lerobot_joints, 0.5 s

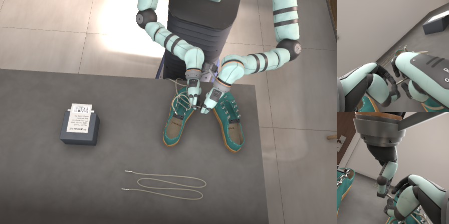R joints 45 5 -49 83 -14 -63 107, 579 98 79, 57 39 -72, 82 -14 56, 6, tips 14 26 90, 15 53 92, 6 37 62. L joints 47 37 -38 100 53 -81 76, 577 115 81, 9 -22 -97, -99 6 -11, 0, tips 15 -32 90, 16 -44 92, 6 -37 57. Torso joints 252. Base. Camera 1020 50 1014, -39 -5 -92, -28 96 6
{"right_j1.pos": 44.7, "right_j2.pos": 4.9, "right_j3.pos": -48.7, "right_j4.pos": 83.0, "right_j5.pos": -14.5, "right_j6.pos": -63.3, "right_j7.pos": 106.5, "right_grip.pos": 8, "right_thumb_x.pos": 14.3, "right_thumb_y.pos": 26.0, "right_thumb_z.pos": 90.5, "right_index_x.pos": 14.6, "right_index_y.pos": 53.0, "right_index_z.pos": 92.2, "right_middle_x.pos": 5.5, "right_middle_y.pos": 36.7, "right_middle_z.pos": 62.0, "left_j1.pos": 47.4, "left_j2.pos": 37.4, "left_j3.pos": -37.9, "left_j4.pos": 99.7, "left_j5.pos": 53.1, "left_j6.pos": -80.6, "left_j7.pos": 76.4, "left_grip.pos": 0, "left_thumb_x.pos": 14.5, "left_thumb_y.pos": -31.5, "left_thumb_z.pos": 90.3, "left_index_x.pos": 15.9, "left_index_y.pos": -43.5, "left_index_z.pos": 91.7, "left_middle_x.pos": 5.6, "left_middle_y.pos": -37.4, "left_middle_z.pos": 56.6, "t1.pos": 252.1, "forward.pos": 0.0, "left.pos": 0.0, "turn_left.pos": 0.0}

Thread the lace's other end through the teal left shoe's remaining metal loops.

{"right_j1.pos": 45.1, "right_j2.pos": 4.6, "right_j3.pos": -48.2, "right_j4.pos": 82.6, "right_j5.pos": -12.6, "right_j6.pos": -63.4, "right_j7.pos": 105.6, "right_grip.pos": 0, "right_thumb_x.pos": 14.6, "right_thumb_y.pos": 27.0, "right_thumb_z.pos": 90.6, "right_index_x.pos": 16.3, "right_index_y.pos": 42.9, "right_index_z.pos": 91.3, "right_middle_x.pos": 5.5, "right_middle_y.pos": 36.7, "right_middle_z.pos": 62.2, "left_j1.pos": 47.3, "left_j2.pos": 37.5, "left_j3.pos": -37.8, "left_j4.pos": 99.9, "left_j5.pos": 53.1, "left_j6.pos": -80.6, "left_j7.pos": 76.5, "left_grip.pos": 0, "left_thumb_x.pos": 14.7, "left_thumb_y.pos": -33.6, "left_thumb_z.pos": 89.3, "left_index_x.pos": 16.2, "left_index_y.pos": -41.4, "left_index_z.pos": 90.5, "left_middle_x.pos": 5.6, "left_middle_y.pos": -37.4, "left_middle_z.pos": 56.8, "t1.pos": 252.1, "forward.pos": 0.0, "left.pos": 0.2, "turn_left.pos": 0.0}
